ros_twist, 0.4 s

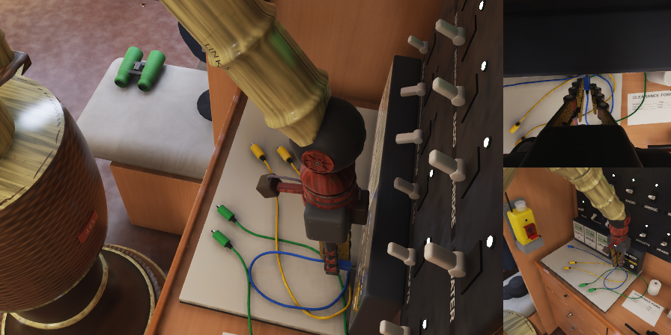R 652 -1 955, 15 1 -99, 6 -100 0, 14. Camera 638 -366 1648, -18 57 -80, 95 30 0

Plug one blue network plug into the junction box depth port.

twist: {linear: {x: 0.021, y: 0.001, z: 0.003}, angular: {x: 0.00, y: 0.00, z: 0.00}}
gripper: {position: 0.000}
